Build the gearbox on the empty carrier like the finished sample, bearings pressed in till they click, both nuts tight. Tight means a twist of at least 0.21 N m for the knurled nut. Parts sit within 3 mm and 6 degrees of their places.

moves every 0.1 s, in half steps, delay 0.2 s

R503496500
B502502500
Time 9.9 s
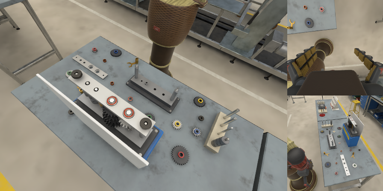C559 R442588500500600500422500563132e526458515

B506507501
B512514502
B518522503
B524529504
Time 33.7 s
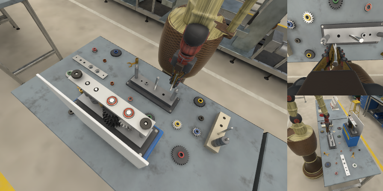C559 R553636350501600500419501558013e567471389

hold
hold
R490504491
R479512478
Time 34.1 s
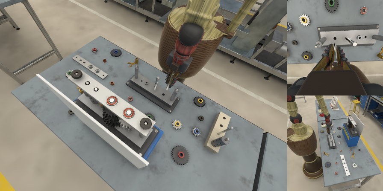C559 R549636350500600500418500558013e566471389

R477516474
R484516482
R493512493
R497506500
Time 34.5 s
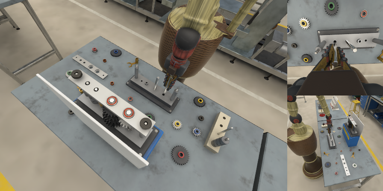C559 R546639346500600501418500558013e563474385

R500504503
R500506503
R499506501
R499506501
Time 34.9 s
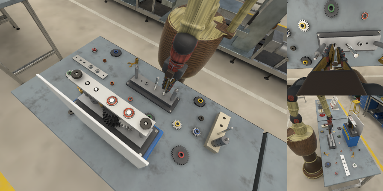C559 R545642345500600500418500558013e562476383

hold
hold
hold
R500512503
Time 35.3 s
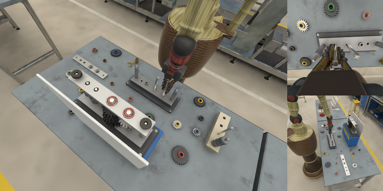C559 R545644345500600500418500558013e561478382

R500526503
R500530503
R500520503
R500508503
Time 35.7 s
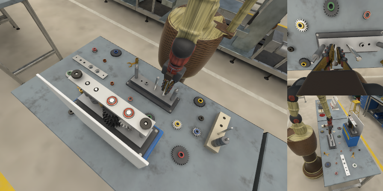C559 R545647345500600500418500558013e560480379

R499502501
hold
hold
R499498501500500500515
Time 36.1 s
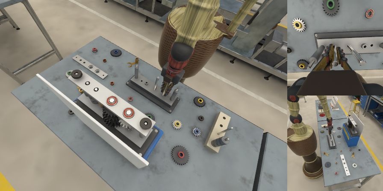C559 R545650345500600500418500558013e560482378

hold
hold
hold
hold
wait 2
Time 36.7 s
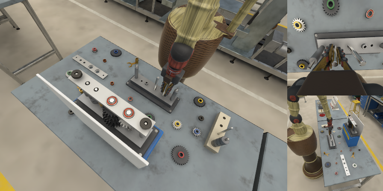C559 R545650345500600500418500558016e560483377

hold
hold
hold
R500470503
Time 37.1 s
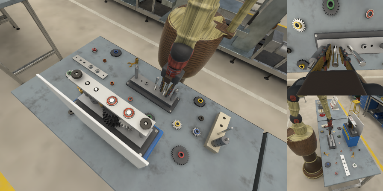C559 R545650345500600501418500558028e560483377

R500442503
R500412503
R502400504
R507394495
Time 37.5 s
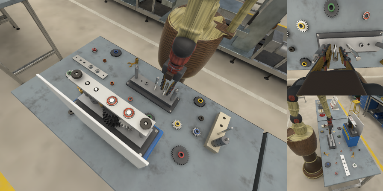C559 R545643345500600500418500558028e561478381

R521404486500500500500
R545432465
R568462446
R582486434
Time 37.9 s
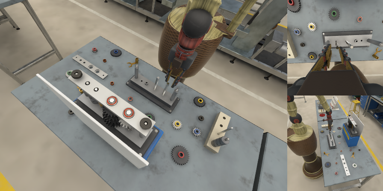C559 R548622342499600499418500558028e569466394

R586498432
R586506435
R585506436
R586506438
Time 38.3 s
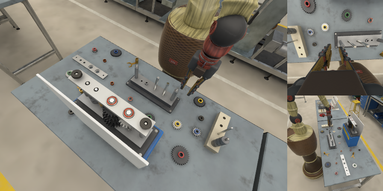C559 R565620328499600500418499558028e577465390

R586508438
R586510435
R584508433
R584508433
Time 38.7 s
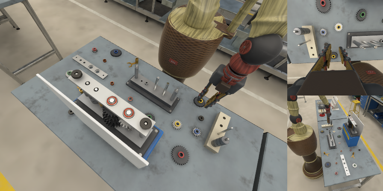C559 R583622315499600500418499558028e585469381

R586508435
R583508438
R578506441
R560504454
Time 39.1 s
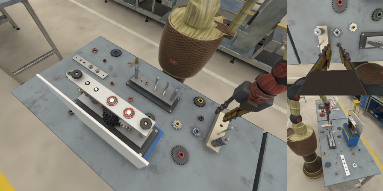C559 R601624300499600501418499558028e593476371

R542502471
R521498486
hold
hold
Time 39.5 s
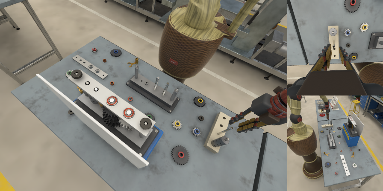C559 R613625291499600501418499558028e600481365

hold
hold
R501518501
R499540501
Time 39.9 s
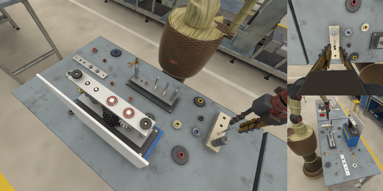C559 R613625291500600500418500558028e600481364

R497554503
R499556501
R500558503
R500558506
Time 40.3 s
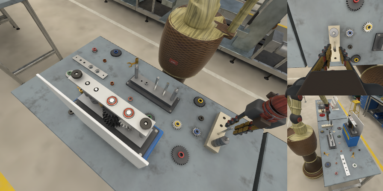C559 R613635290500600500418499558028e601486360

R499554504
R500548503
R499538504
R499526504
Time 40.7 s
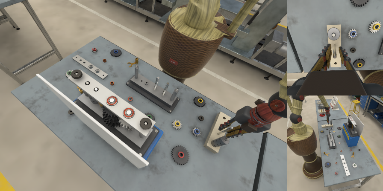C559 R613647290500600500418499558028e602494355

hold
R500500503
hold
R500496503500500500472
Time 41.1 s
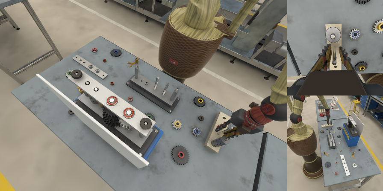C559 R613653290500600500418500558028e602498352

hold
hold
hold
hold
hold
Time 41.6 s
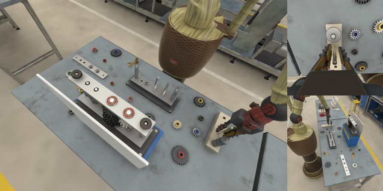C559 R613653290500600500418500558022e602499352

hold
hold
hold
hold
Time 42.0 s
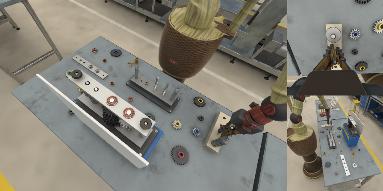C559 R613653290500600500418500558007e602499352

R499468504
R496440507
R479428527
R456438552
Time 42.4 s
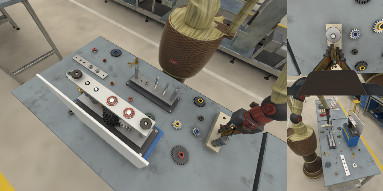C559 R613651290500600500418500558006e602497353

R439458574
R429476581
R427490587
R427494587
